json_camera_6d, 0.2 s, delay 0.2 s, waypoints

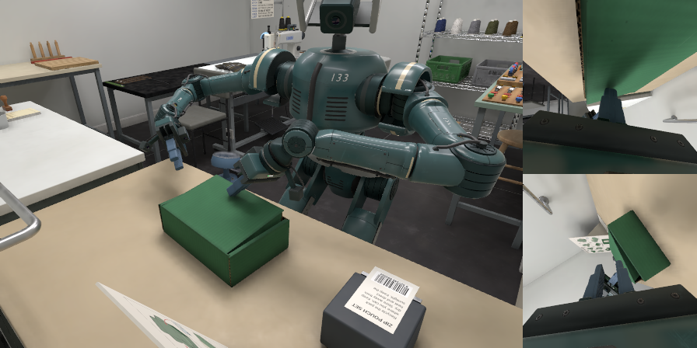R -215 -33 859, 31 65 -69, 20 67 72, 22. L -63 36 767, -66 50 55, -62 4 -78, 0. Base. Camera 501, -1 -88 -47
{"right": {"position": [-0.215, -0.033, 0.859], "rotation": [-0.930, 0.359, -0.074, 0.202, 0.669, 0.716], "gripper": 0.022}, "left": {"position": [-0.063, 0.036, 0.767], "rotation": [0.413, 0.863, -0.290, -0.623, 0.035, -0.781], "gripper": 0.000}, "base": [0.000, 0.000, 0.000]}

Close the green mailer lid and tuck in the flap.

{"right": {"position": [-0.230, -0.050, 0.839], "rotation": [-0.815, 0.493, 0.303, 0.467, 0.250, 0.848], "gripper": 0.022}, "left": {"position": [-0.062, 0.058, 0.778], "rotation": [0.409, 0.863, -0.296, -0.625, 0.029, -0.780], "gripper": 0.000}, "base": [-0.001, 0.000, 0.000]}
